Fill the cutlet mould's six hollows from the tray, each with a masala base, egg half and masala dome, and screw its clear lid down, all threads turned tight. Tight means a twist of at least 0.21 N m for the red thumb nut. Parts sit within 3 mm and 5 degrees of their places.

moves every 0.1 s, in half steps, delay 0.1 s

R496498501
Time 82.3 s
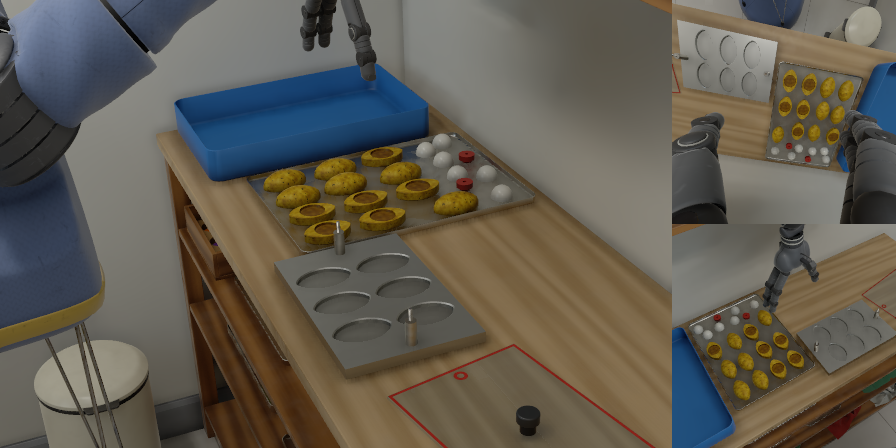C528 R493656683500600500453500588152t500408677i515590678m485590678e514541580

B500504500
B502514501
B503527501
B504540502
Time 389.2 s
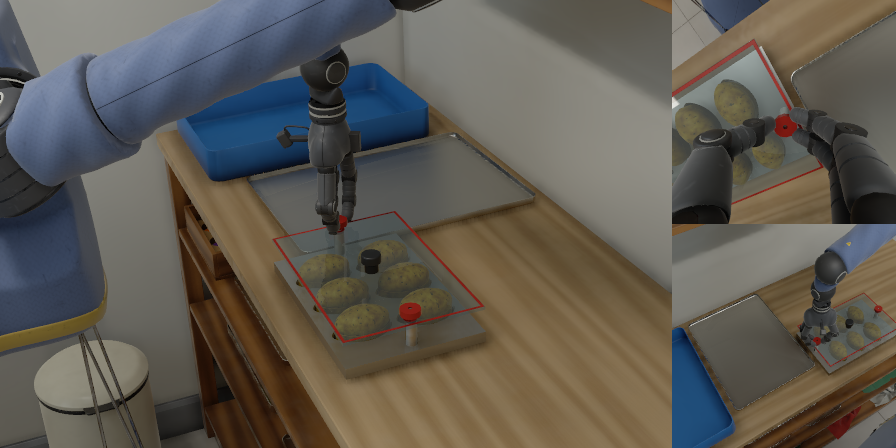C528 R487719662500600500538500592019t500477676i515516677m485522677e517588568

R498500501500554500500
R498500501500530500500
hold
hold
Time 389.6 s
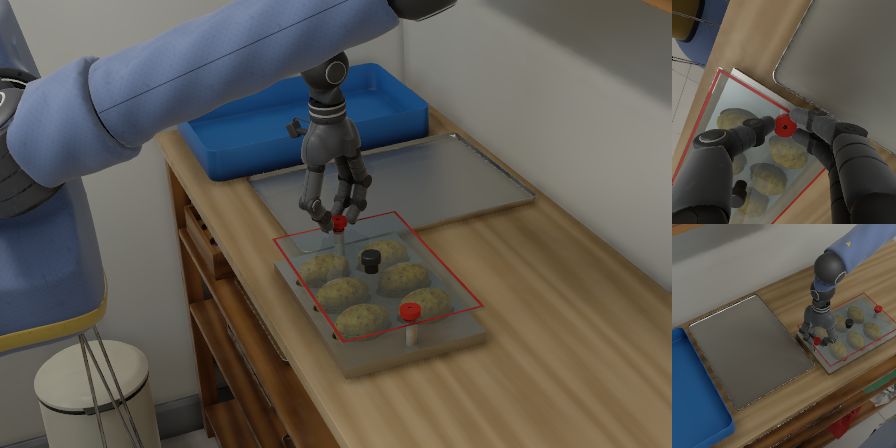C528 R487719662500600500567500574019t500477676i515516677m485522677e518590568

R499496498t500513496i500490497m500487496
R501494497500496500500t500505499i500496499m500495499
R501494497500482500500t500499500i500501500m500501500
R501496497499464498500t500498500i500502500m500502500e497492497
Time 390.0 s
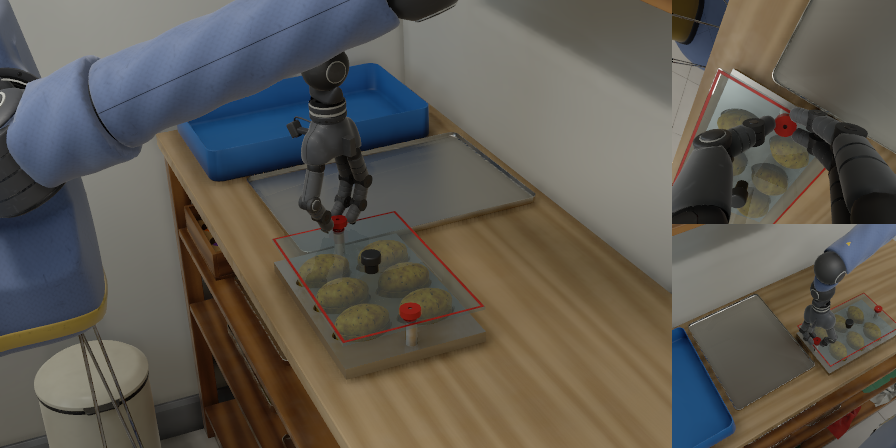C528 R487719662500600501565500576021t500477677i515517678m485522678e518590567

R501496497499440498500t500497499i500503499m500503499
R500496500497418499500t500496499i500503499m500504499e496488501
R500498500497408499500t500496499i500507499m500505500
R500498500500408500500t500497501i500507500m500503501e494486500
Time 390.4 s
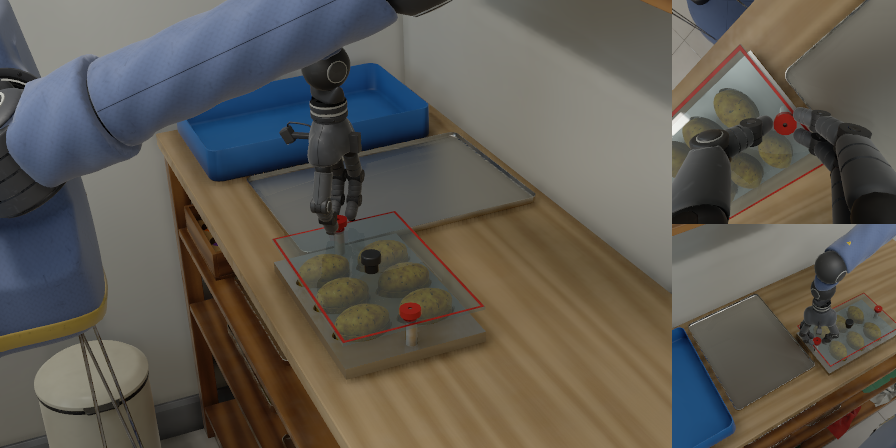C528 R488719662500600500520500598029t500473676i515523678m485525677e516587568

R500496500500406500500t500499501i500507500
R499496503499406498500i500503501
R499498503499406498500e494490502
R499498503500408500500i500499500
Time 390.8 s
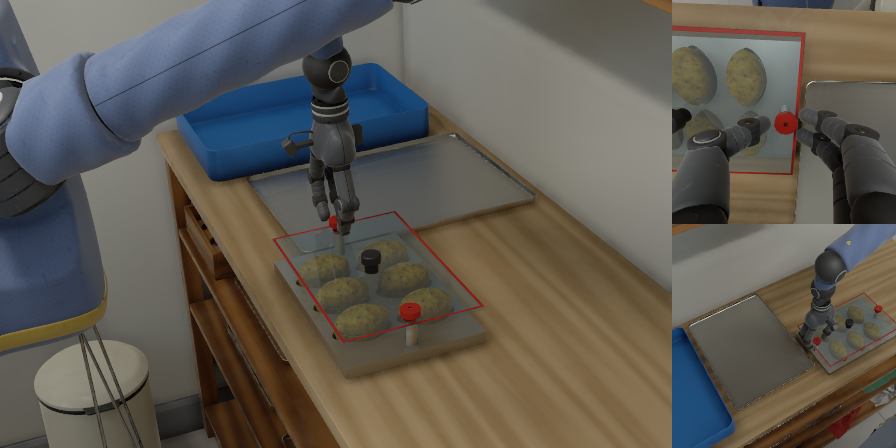C528 R488719662500600500451500587035t500471677i515529678m485528678e515583569

R499496503500408500500e494488500
R500498500499406498500
R499498503499406498500e493486505
R497498503500408500500
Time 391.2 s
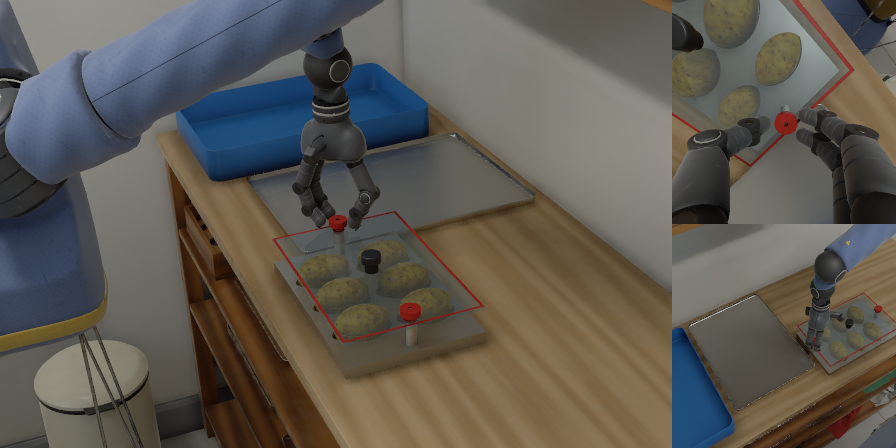C528 R489719662500600500410500543035t500471677i515528678m485528678e514581570

R497496503500408500500e493486503
R499498503499406498500
R497498503499406498500
R497498503499408498500e494488507
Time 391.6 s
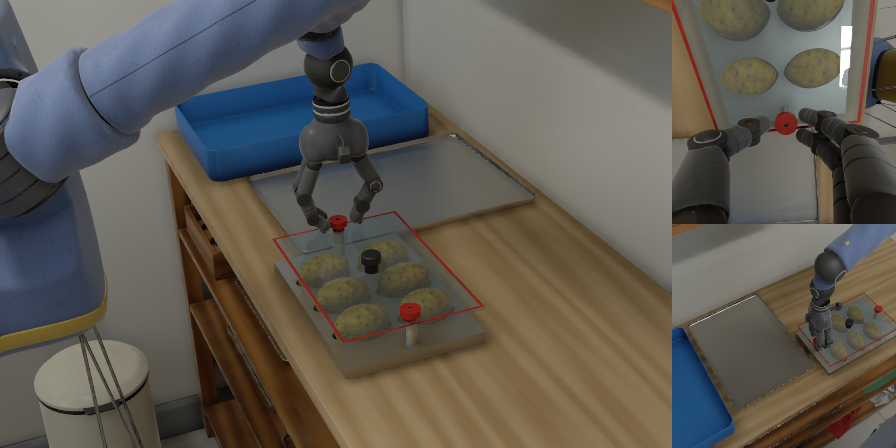C528 R489719662500600500406500465035t500471677i515528678m485528678e512577572

R496498501500408500500
R496496501500406500500e491486506
R496498501499404498500
R496498501499402498500e492486507
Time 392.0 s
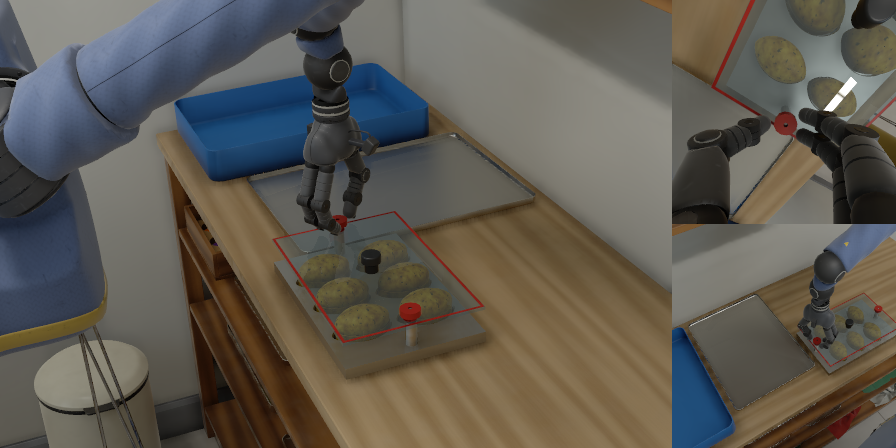C528 R488719662500600500452500412035t500471677i515528678m485528678e510573574

R496498501500402500500
R496496501500402500500e490486506
R496498501499402498500
R496498501499402498500
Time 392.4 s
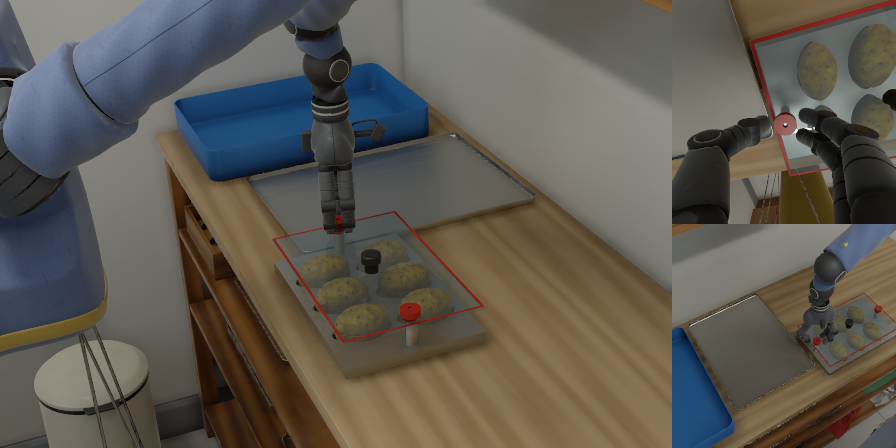C528 R488719663500600500524500403035t500471677i515528678m485528678e507569576

R496496501500404500500e490486506
R496496500500404500500
R496498500499404498500
R496498500499406498500e492488507
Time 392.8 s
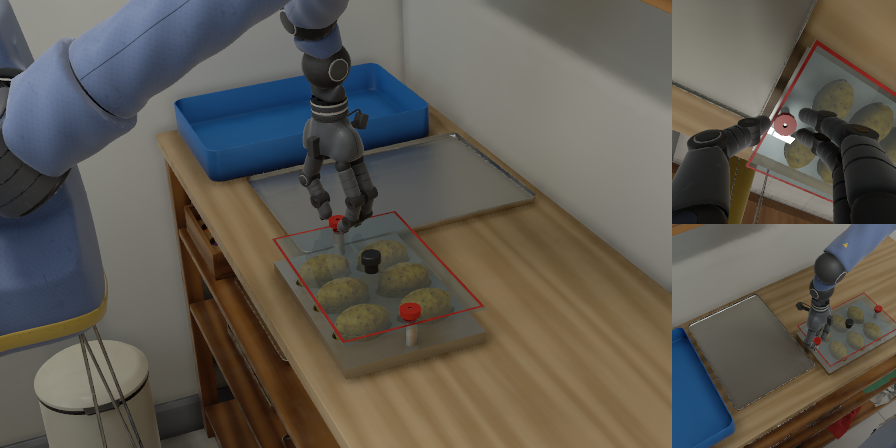C528 R488719662500600500583500444035t500471677i515528678m485528678e505566577

R497498499500408500500
R497498499498408501500e491486506
R497498499498422501500
R496496501500444500500
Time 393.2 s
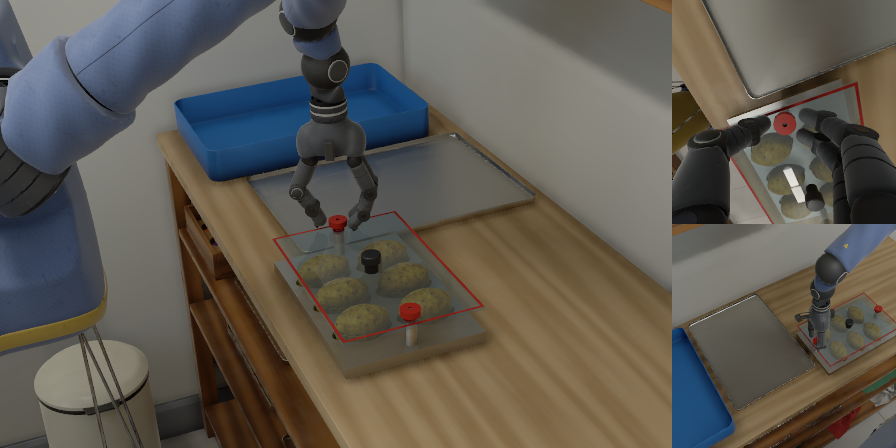C528 R488719662500600500600500503035t500471677i515528678m485528678e503563579

R498498501500468500500
R498498501500488500500
hold
hold
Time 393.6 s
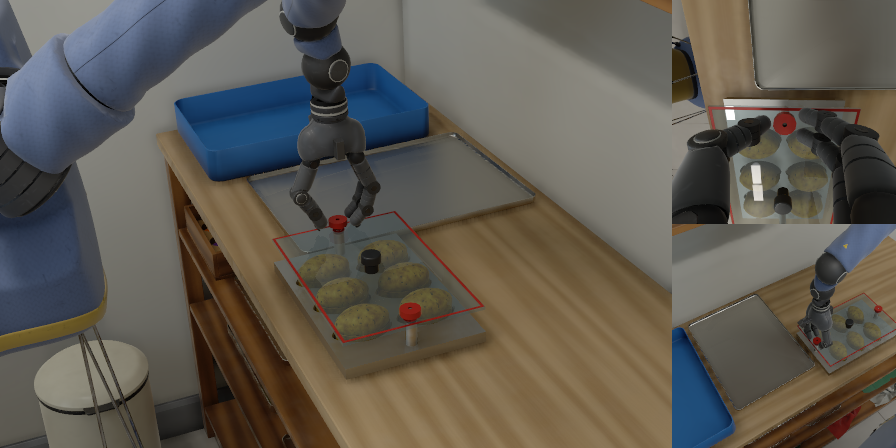C528 R488719662500600500595500531035t500471677i515528678m485528678e502562579

Rt500505500i500495500m500495500
Ri500489500m500490500
Rt500505500i500490500m500494500
Rt500505500i500495500m500495500
Rt500503499i500500499m500498499
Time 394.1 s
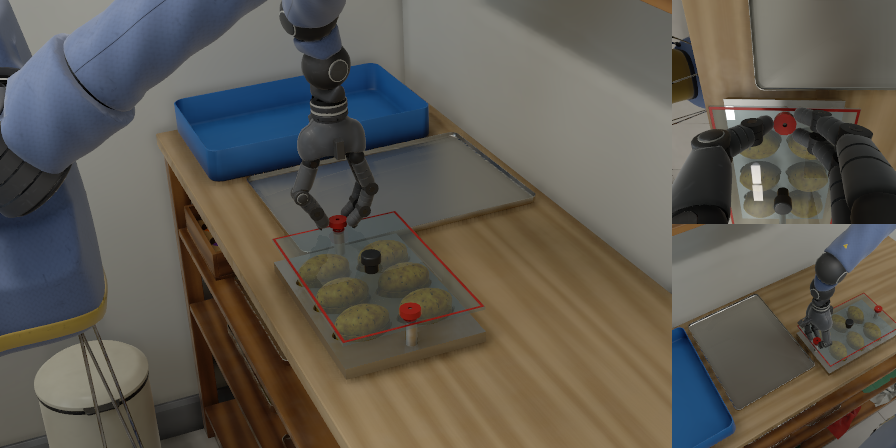C528 R488719662500600500595500531024t500475677i515521678m485522678e502562579

Rt500505498i500498499m500496499
Rt500507497i500496498m500494498
hold
R498498501499504498500t500507498m500493498
R499498503499518498500i500496499
R497498503500536500500m500494498e503506497
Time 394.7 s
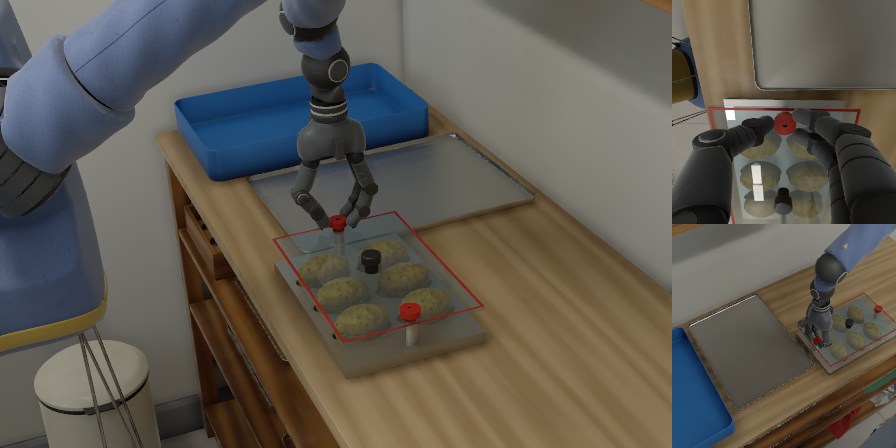C528 R487719662500600500596500528022t500476676i515520677m485522678e502562580

R497498503500562500500
R497498503500584500500t500509497i500496499m500493498
R498498505502592499500i500495499m500492498e515520490
R500498504502594499500t500510497i500494498m500491497
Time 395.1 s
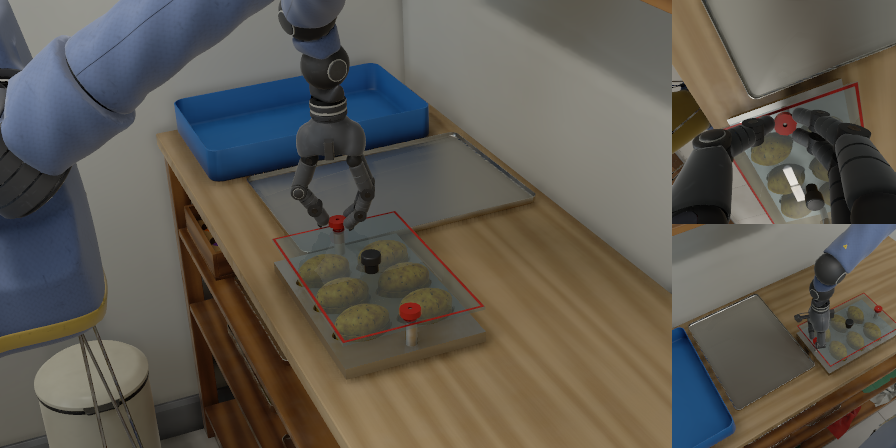C528 R487719662500600500597500477022t500477676i515520678m485522678e504565578

R500498504500592500500e515518488
R500498504501592502500
R500498504500594500500t500509497e515520488
R499498503500596500500e512518491
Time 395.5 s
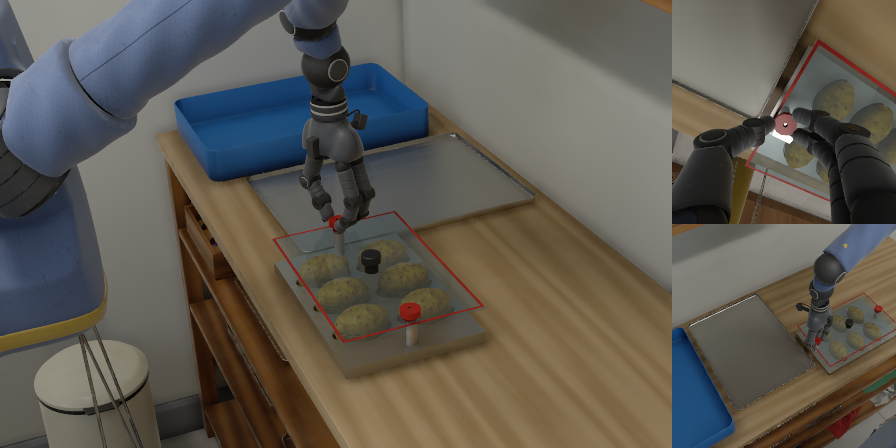C528 R488719662500600500559500419021t500477676i515520678m485522678e507569576

R500498504502598499500
R499498503502598499500e513520489
R499498503500598500500
R499498503500596500500e511520489
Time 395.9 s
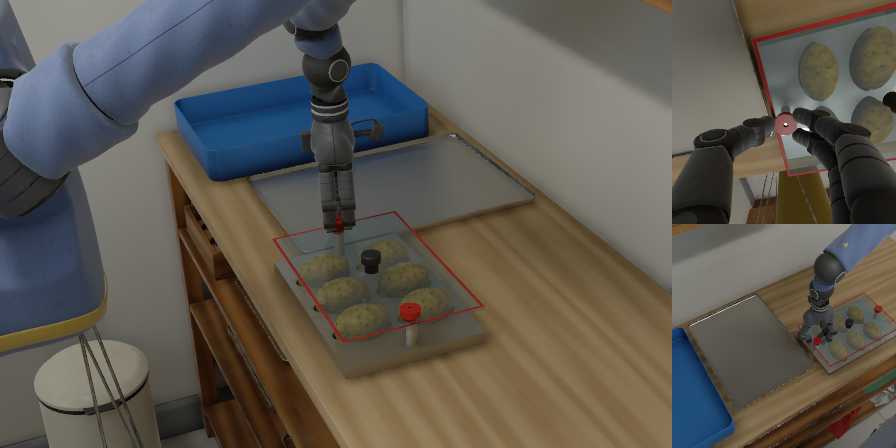C528 R488719663500600500489500401021t500477676i515520678m485522678e509572575

R499498503500594500500
R499498503500594500500e512518487
R499498503502594499500
R498498501502594499500e510518487
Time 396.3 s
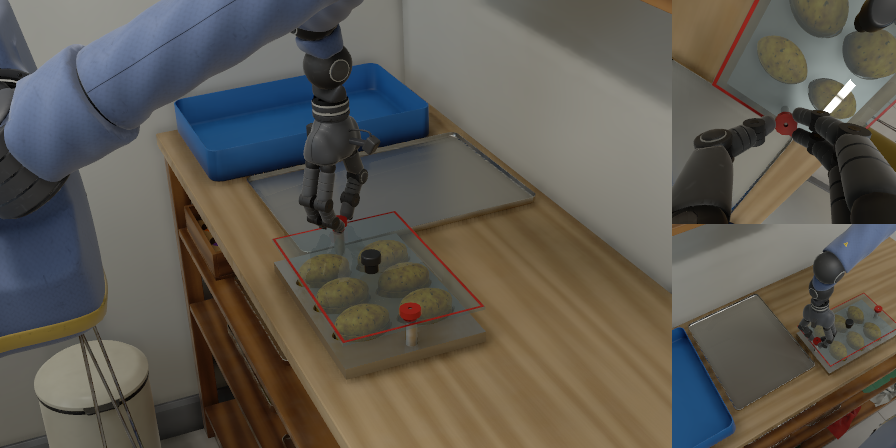C528 R488719662500600500427500432021t500478676i515520678m485522678e511576573

R498498501500594500500
R498498501500594500500
R498498501500592500500e510520487
R496498501501592502500
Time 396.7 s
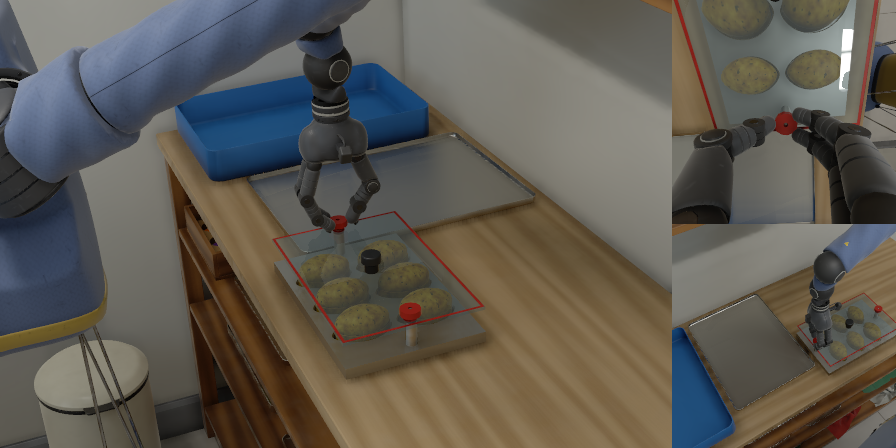C528 R488719662500600500401500488021t500478676i515520678m485522678e513579571

R496498501500594500500e509516490
R497498503500594500500
R497498503500594500500e508514493
R496498501502594499500
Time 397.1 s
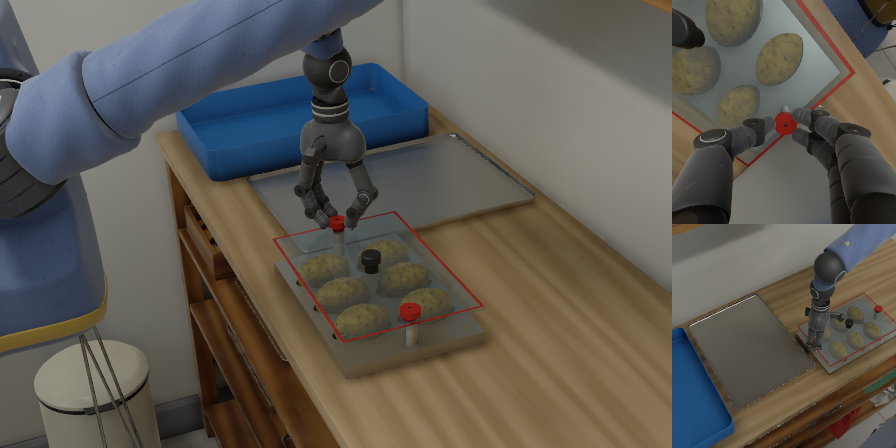C528 R488719662500600500422500563021t500477676i515519677m485521678e514583570

R496498501502594499500
R497498503500594500500e509518490
R497498503500592500500
R497498503500594500500e508516493
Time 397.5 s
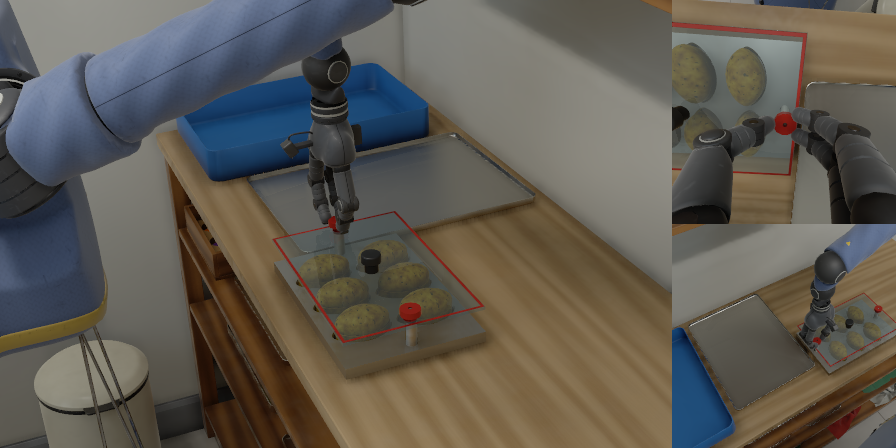C528 R488719662500600500482500598021t500477676i515519677m485521678e516586569

R497498503503594501500
R497498503502594499500e507518491
R497498503500580500500
R497498503500558500500
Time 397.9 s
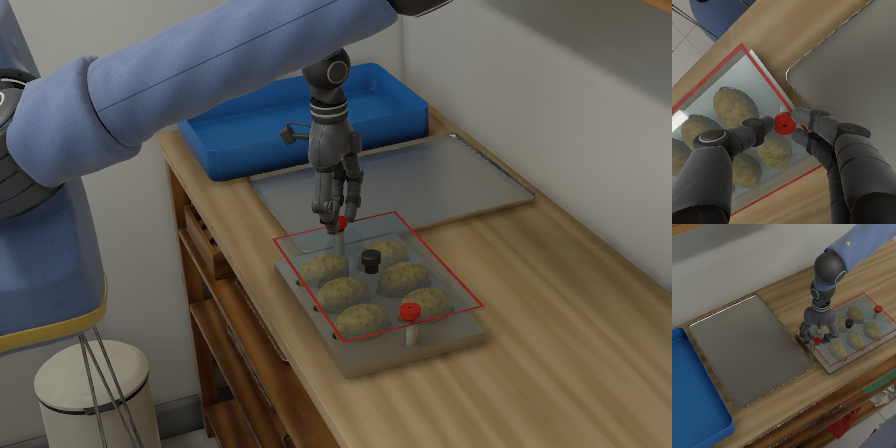C528 R488719662500600500549500587021t500477676i515519677m485521678e517589568

R497498503500534500500
R497498503502514499500e500502496
hold
R497498503500500500500
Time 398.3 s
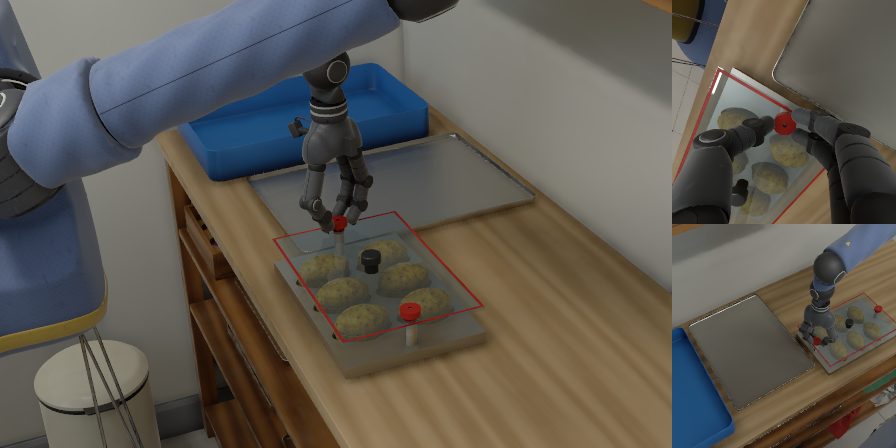C528 R488719662500600500567500574021t500477676i515519677m485521678e517589568

hold
hold
Rt500505499i500498500m500496499
R497498503502494499500t500501500i500500501m500500501
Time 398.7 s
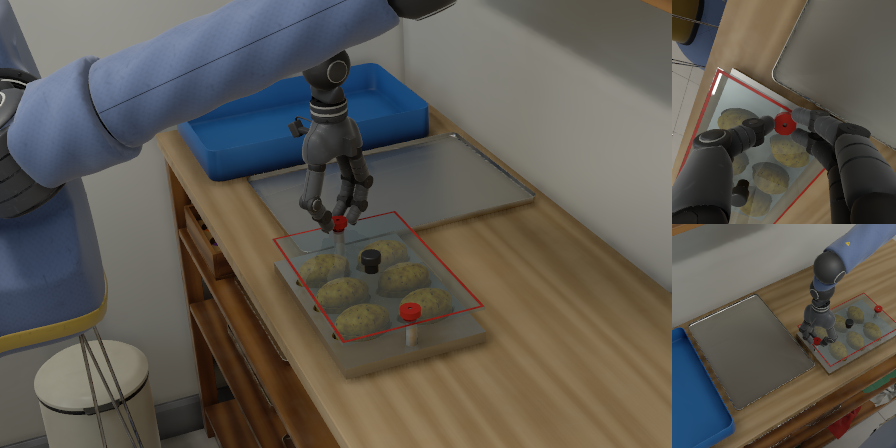C528 R488719662500600500568500574021t500476677i515519677m485521678e517589568

R499498503500480500500t500498500i500502500m500502500
R498498501500464500500t500497500i500503500m500503500
R498498501500438500500t500496499i500504499m500504499e497494499
R498498501499416498500t500496500i500506500m500505500
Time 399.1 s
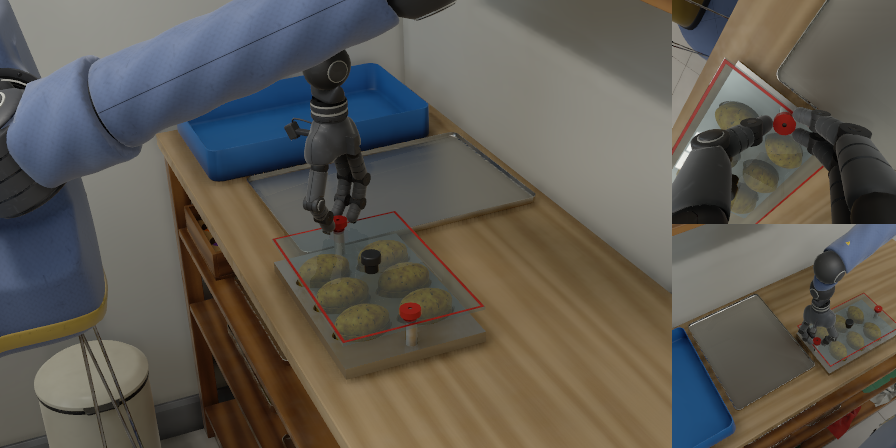C528 R488719662500600500545500589028t500473677i515522678m485524678e517588568

R500498500499408498500t500497500e496488500
R500498500500408500500t500499500
R498496501500408500500i500502500e495488498
R498498501499406498500
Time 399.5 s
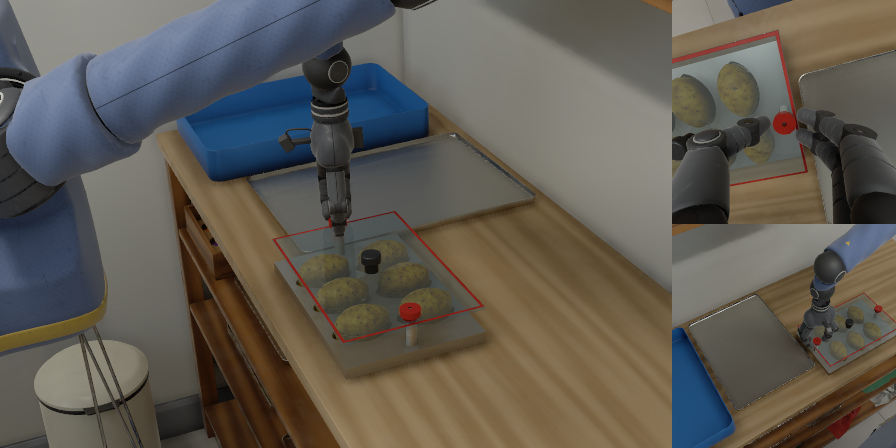C528 R488719662500600500477500597034t500471677i515527678m485527678e516585568

R499498503499406498500e494488502
R499498503500408500500
R499496503500406500500e494488500
R501498502499408498500
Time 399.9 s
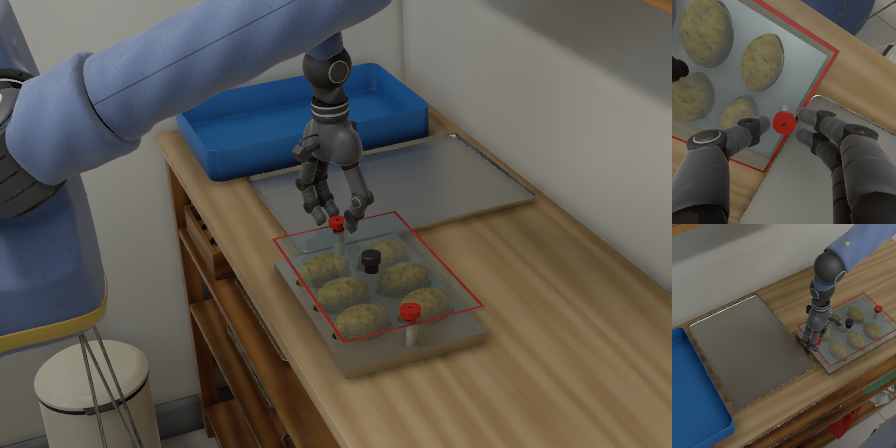C528 R488719662500600500419500558034t500471677i515527678m485527678e514582570

R499498503499408498500e493486505
R497498503500406500500
R497496503500406500500e493486505
R498498501499408498500
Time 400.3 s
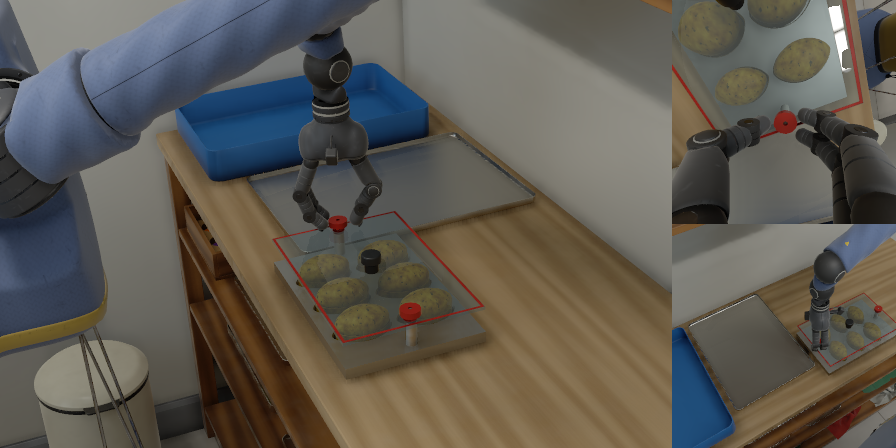C528 R488719662500600500400500491034t500471677i515527678m485527678e513579571

R497498503499406498500
R497498503499406498500e493488505
R498496501500408500500
R496496501500406500500e491486504
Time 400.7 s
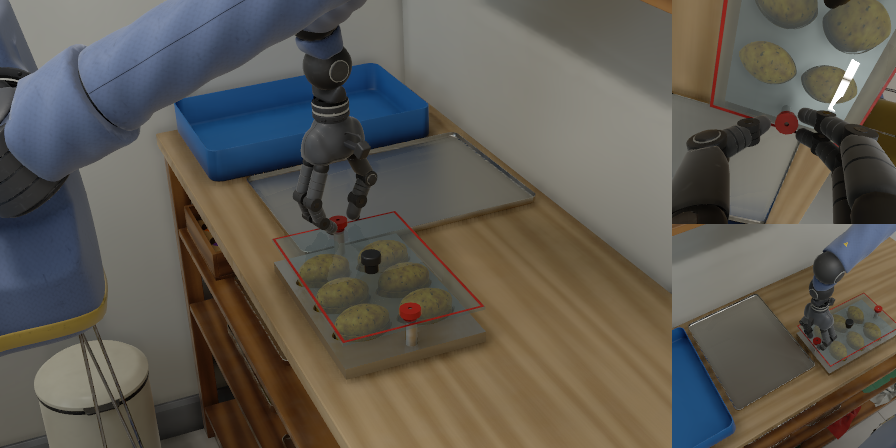C528 R488719663500600500430500428034t500471677i515527678m485527678e511575573

R496498501499404498500
R495498504499404498500e493486509
R494498502500404500500
R496498501500402500500e491486506
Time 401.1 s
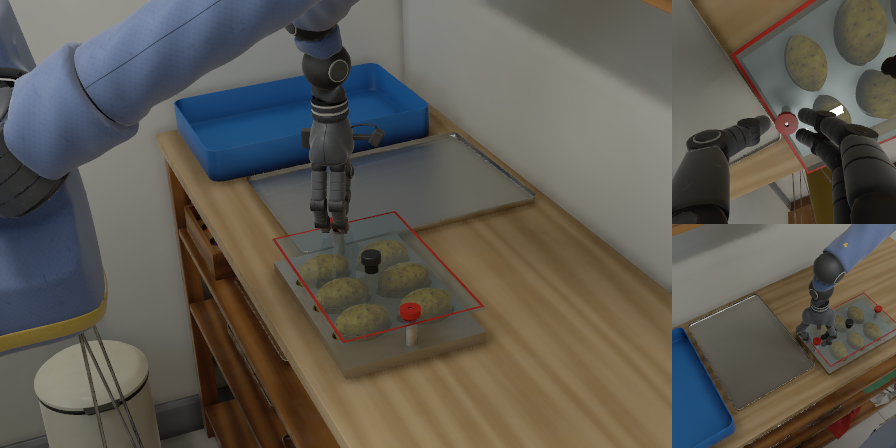C528 R488719663500600500496500400034t500471677i515527678m485527678e509572575

R498498501499402498500
R496496501499404498500
R496498500500404500500e491486504
R496498500500402500500
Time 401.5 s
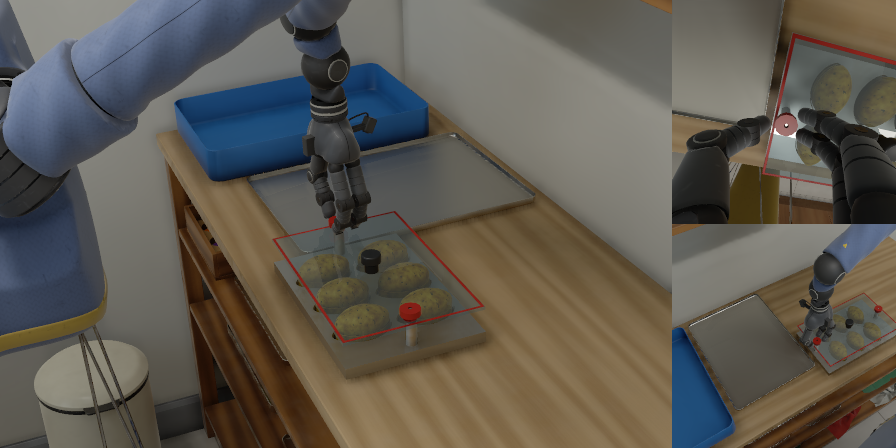C528 R488719663500600500565500424034t500471677i515527678m485527678e506568577

R496496500499404498500
R496498500499406498500e490488506
R498498501500408500500
R497496499498408501500e491486506
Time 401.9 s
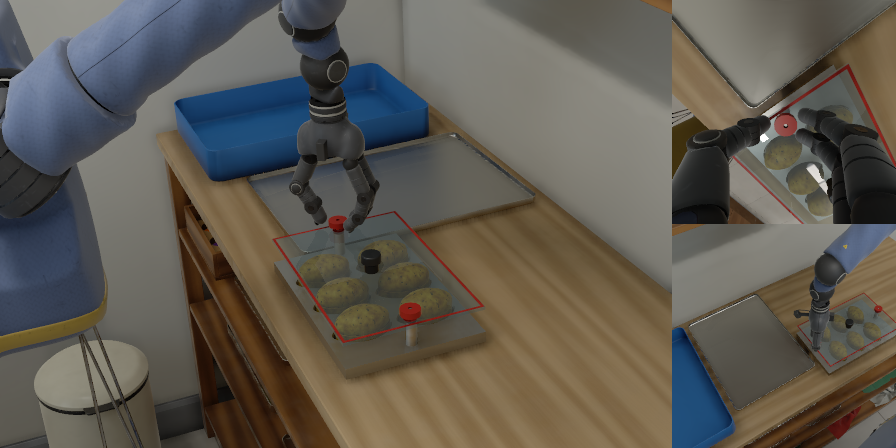C528 R487719663500600500599500486034t500471677i515527678m485527678e504564578

R497498499500422500500
R496498501500444500500
R498498501499468498500
R498498501499488498500
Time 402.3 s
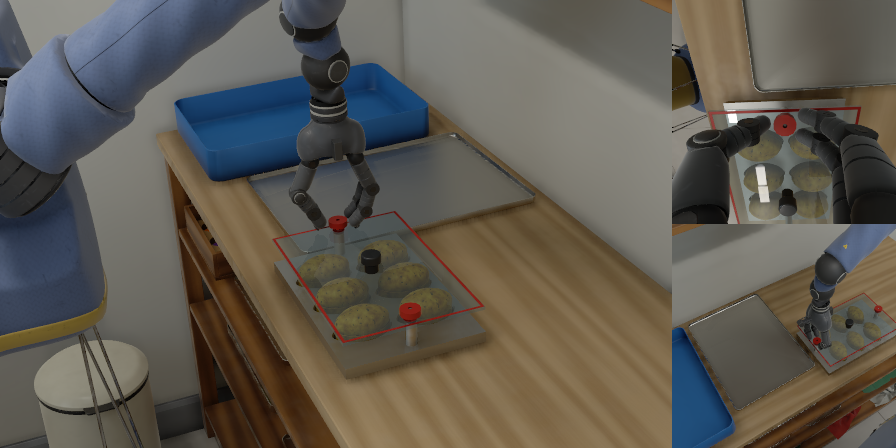C528 R487719662500600500596500528034t500471677i515527678m485527678e503563579

hold
hold
Rt500505500i500496500m500495500
hold
Rt500505500m500495500
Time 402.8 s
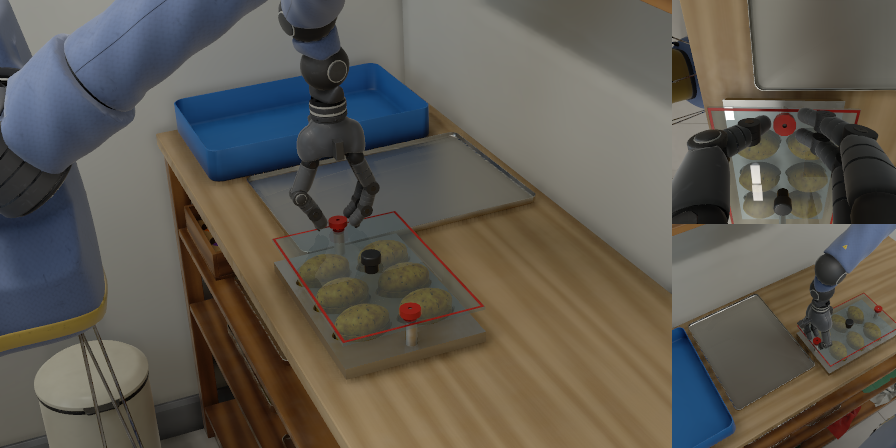C528 R487719662500600500595500531029t500474677i515525678m485524678e502562580

Rt500499500i500496500m500495500
Rt500499500i500496500m500495500
Rm500499500
Rt500502499i500501500m500499499
Rt500505498i500499499m500496498
Rt500508498i500497499m500494498
Rt500505499i500498500m500496499
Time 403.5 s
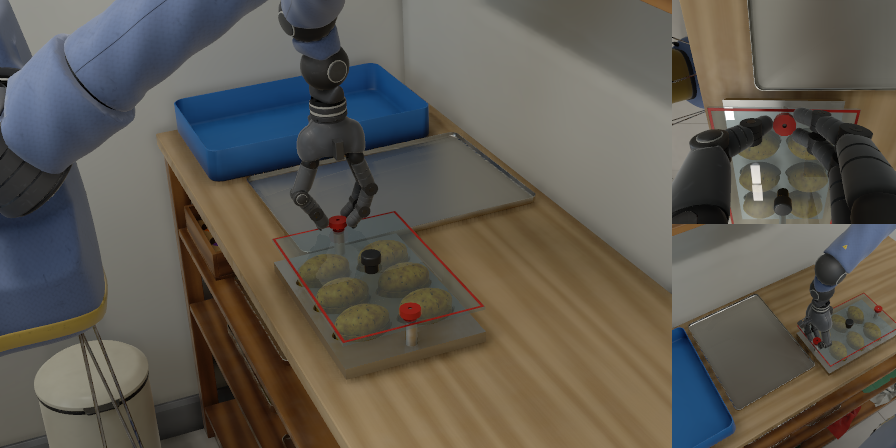C528 R487719662500600500595500530024t500475676i515521677m485522678e502562580

R498496501500504500500i500499500m500496499
R498496501500518500500i500498500m500495499e501502497
R496498501500536500500t500506498i500497499m500494498
R497498503500562500500m500493498
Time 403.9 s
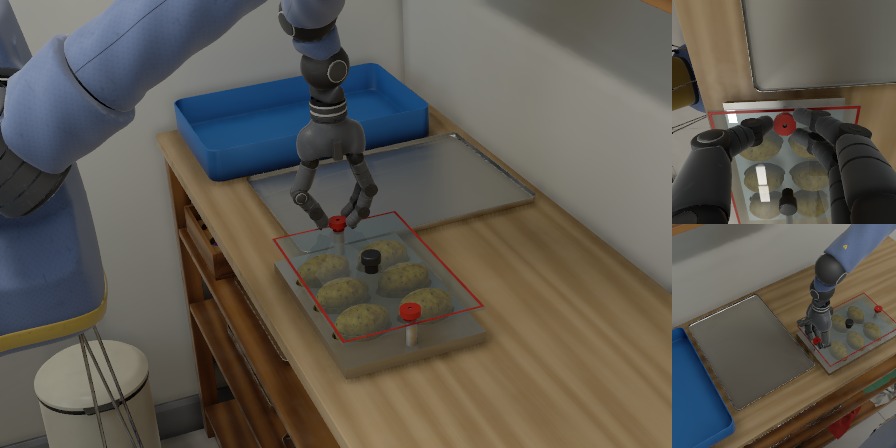C528 R487719662500600500599500517024t500475676i515521678m485522678e503562580

R499498503500584500500t500506498i500496499e513518489
R497498503501592502500t500507498m500492498
R497498503500594500500t500509497i500495498m500491497e513516490
R499498503500592500500i500494498m500490497
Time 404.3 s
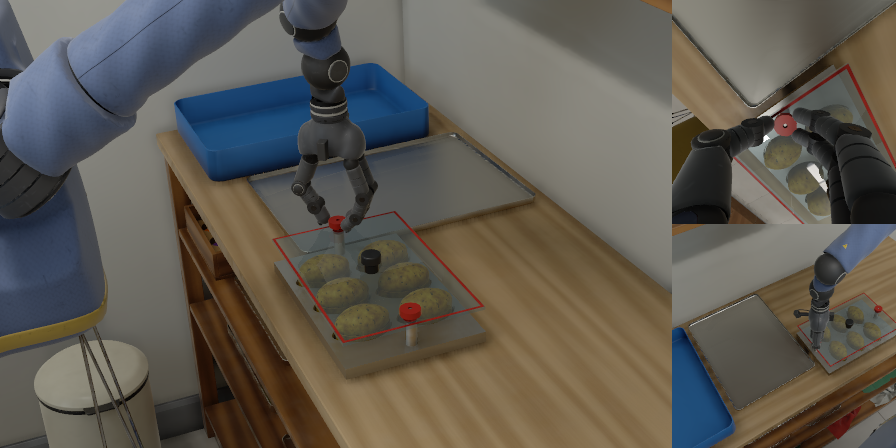C528 R488719662500600500588500452023t500476676i515520678m485522678e505566578

R497498503500592500500
R497498503502594499500e513520489
R497498503502596499500
R497496503501598502500e513520489
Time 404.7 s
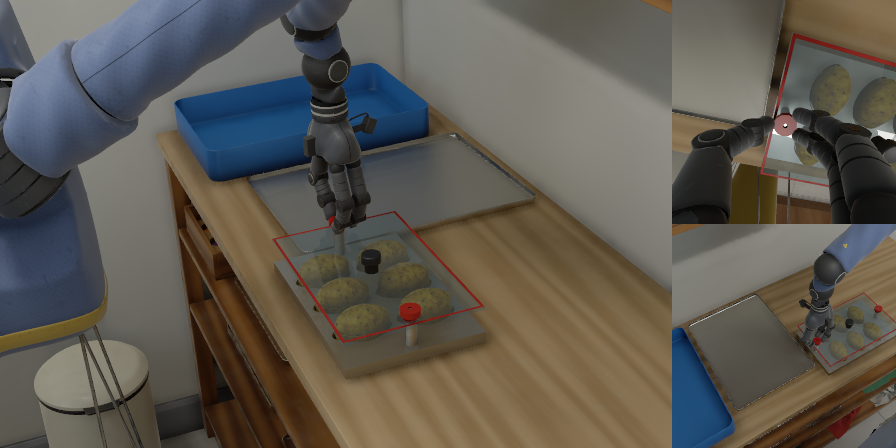C528 R488719663501600500535500406022t500476676i515520677m485522678e507570576

R499498503501600502500
R497498503500598500500e513520489
R497496503500596500500
R497498503502594499500e511520489
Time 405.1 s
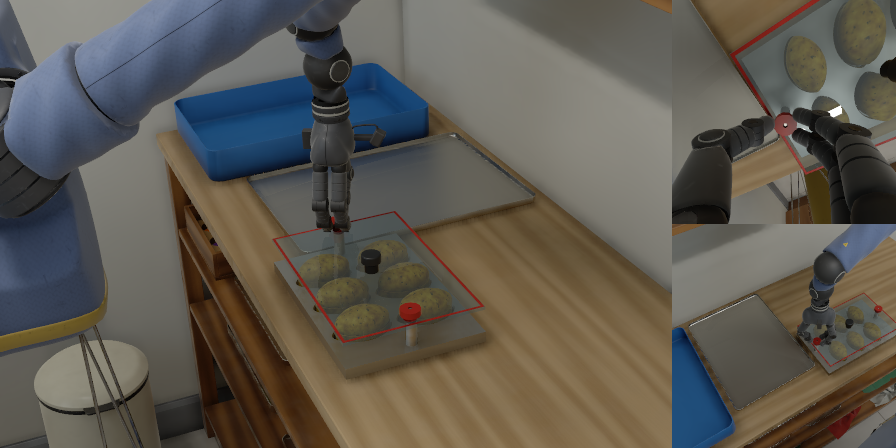C528 R488719662500600500462500407022t500476676i515520677m485522678e510574574

R497498503502592499500
R497498503500592500500e511520489
R497498503501594502500
R497496503500594500500e511518489
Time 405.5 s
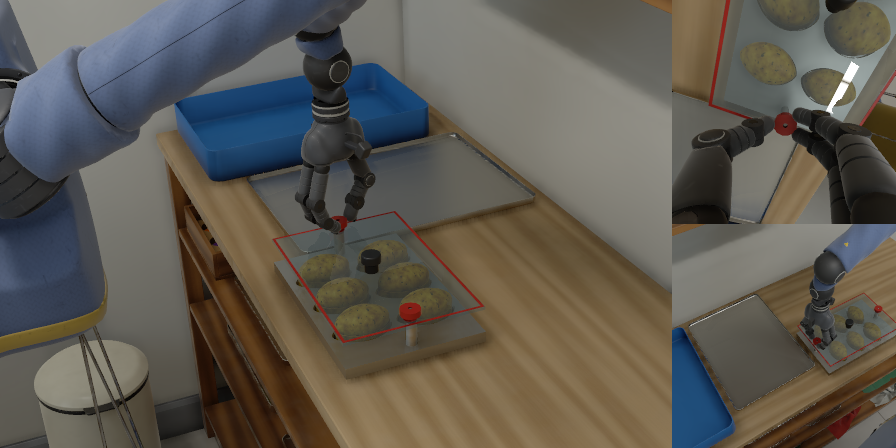C528 R488719662500600500415500447022t500476676i515520677m485522678e511576573

R497498503500592500500
R498498505502594499500e509518490
R499496503502594499500
R497498503500592500500e508516493
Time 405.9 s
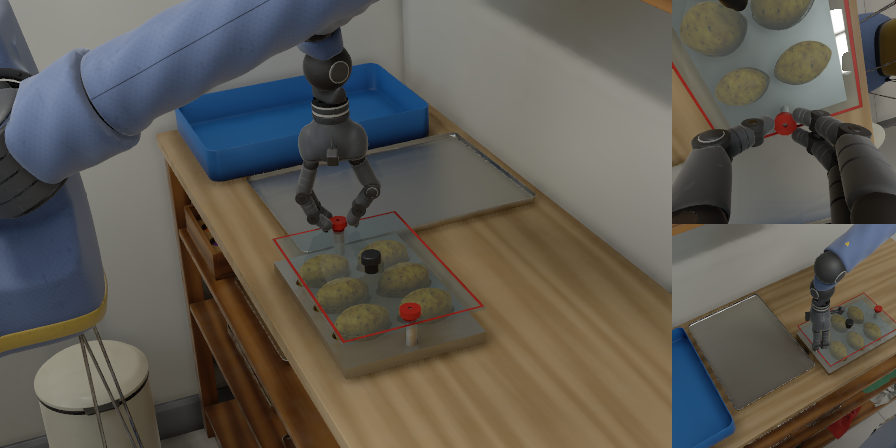C528 R488719662500600500403500523022t500476676i515520677m485522678e513581570

R498498505500594500500
R498496505500594500500e510518492
R499498503502594499500
R499498503502594499500e508516488
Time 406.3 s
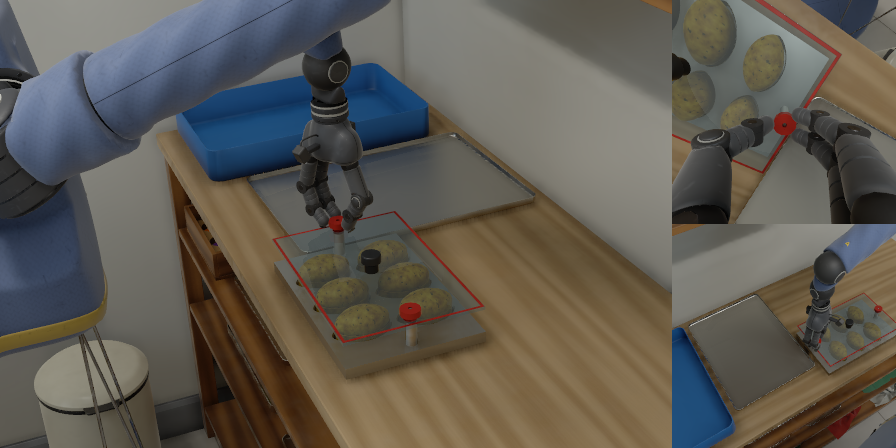C528 R488719662500600500441500581022t500476676i515519677m485521678e515584569

R499496503502594499500
R499498503500592500500e507516491
R499498503501592502500
R497498503500594500500e509516490
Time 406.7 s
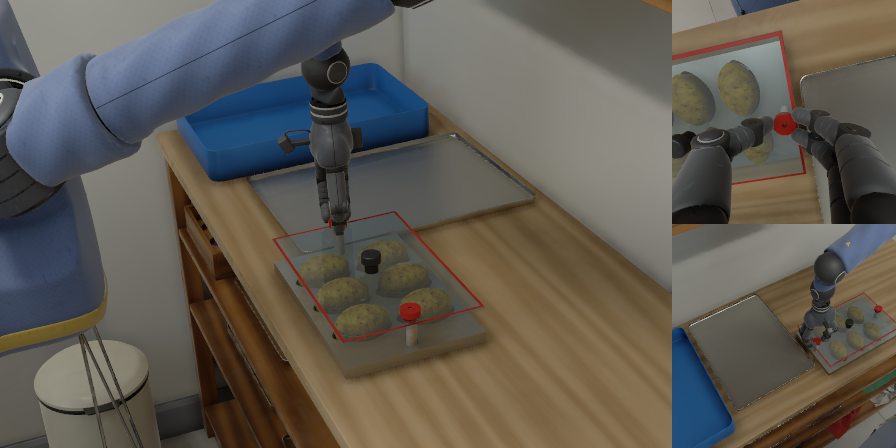C528 R488719662500600500508500600022t500475676i515519677m485521678e517587568

R497498503500594500500
R497498503500580500500e506514493
R498498501502560499500
R498498501502536499500
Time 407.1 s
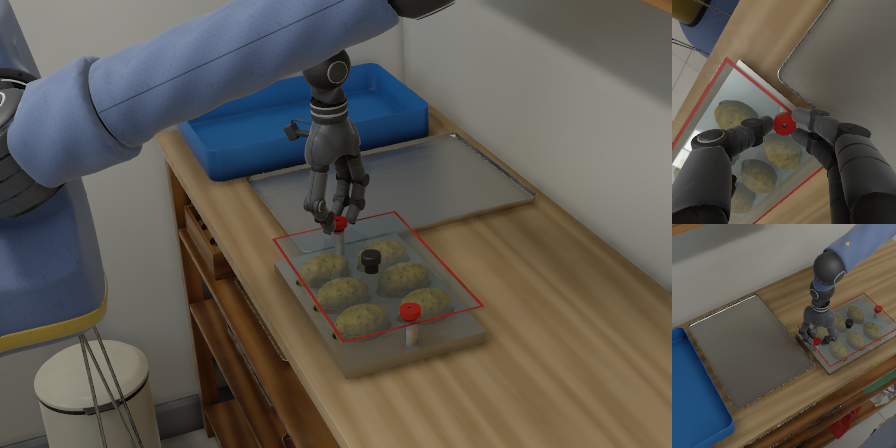C528 R488719662500600500562500578022t500475676i515519677m485521678e517590568

R498498501500514500500t500507498i500496498m500493497
Rt500508497m500492497
Ri500495498m500491497
hold
Rt500504499i500497499m500496499
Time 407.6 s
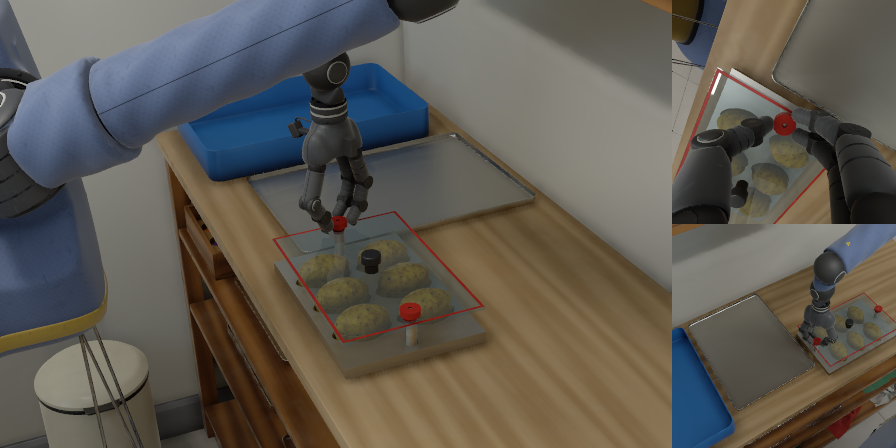C528 R488719662500600500567500574022t500475676i515519677m485521678e518590568

R498496501500498500500t500500501i500500501m500500501
R498496501500490500500t500498500i500502500m500502500
R498498501499476498500t500497500i500503500m500503500
R498498501499452498500t500497499i500504499m500504499e498492501
R498498501500426500500
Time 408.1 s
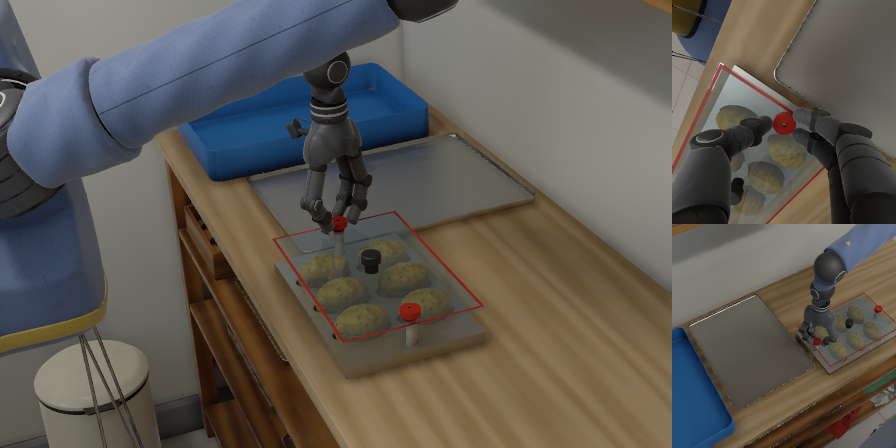C528 R488719662500600500556500583028t500473676i515522677m485523678e517589568

R498498501500412500500i500503500m500503500e495488498
R500498500499408498500i500503500m500503500
R499496503499406498500t500500501i500503501m500502500e494488502
R499498503500406500500
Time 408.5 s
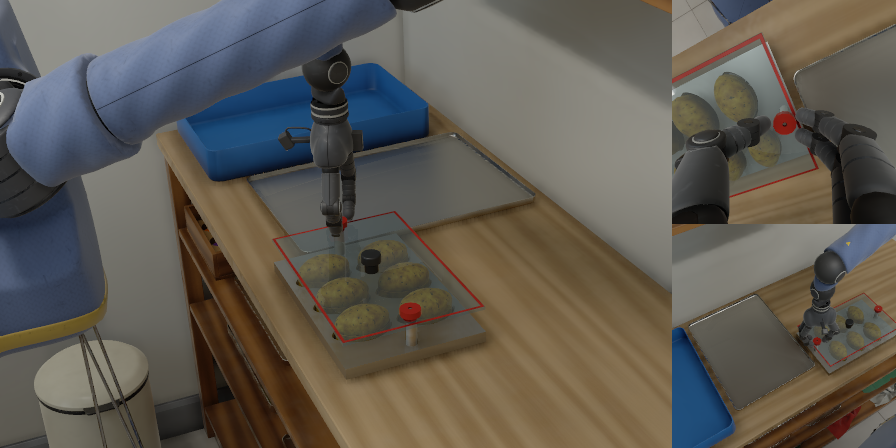C528 R488719662500600500493500600033t500471676i515525677m485527678e516586569

R498498501500408500500i500502501e494488500
R500498500499408498500
R499496503499406498500
R499498503499408498500e495488504
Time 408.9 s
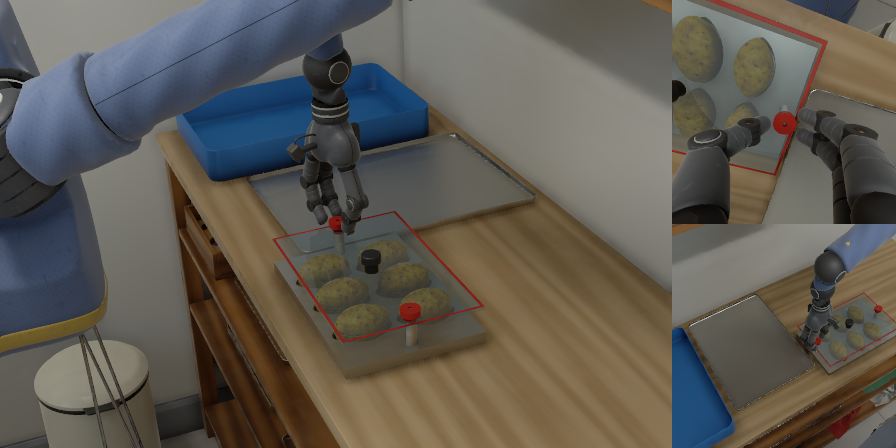C528 R488719662500600500437500577034t500471677i515527678m485528678e515583569

R499498503499408498500
R499498503498406501500e493488505
R499498503498406501500
R499496503499408498500e494488502
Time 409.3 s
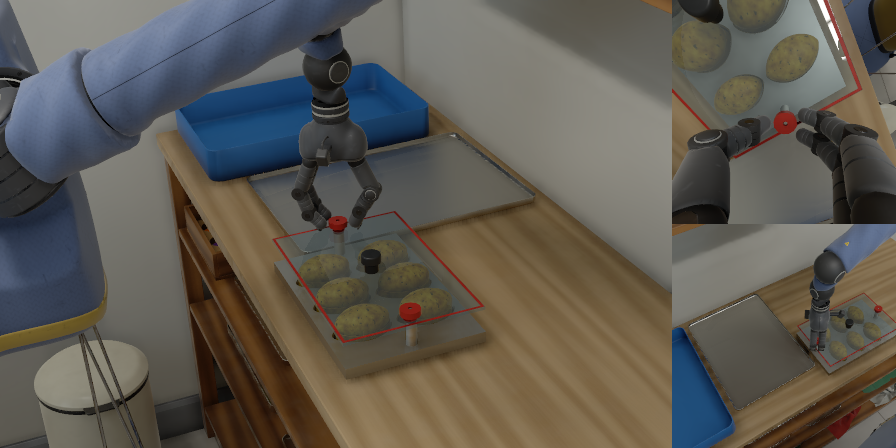C528 R489719662500600500400500509034t500471677i515527678m485528678e513580571

R496496501499408498500
R494498502500408500500e493486505
R497498503500408500500
R497498503500406500500e493486505
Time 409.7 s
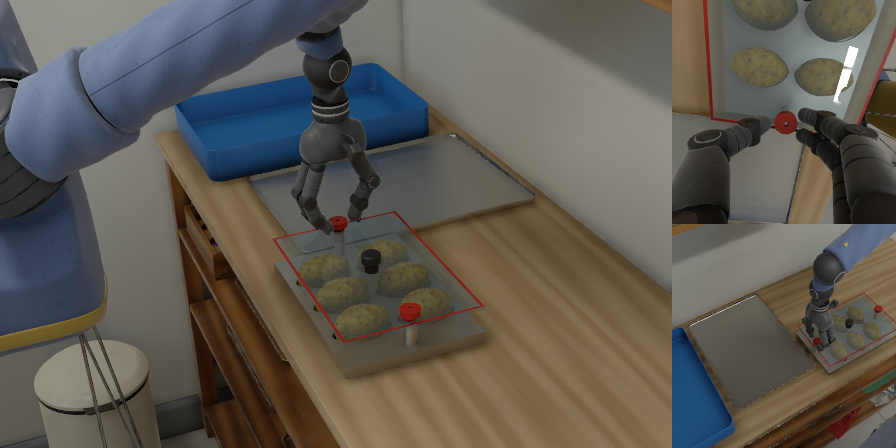C528 R488719663500600500419500442034t500471677i515527678m485528678e511576573

R496498501500404500500
R496496501499404498500
R496498501499404498500e491486506
R496498501500402500500
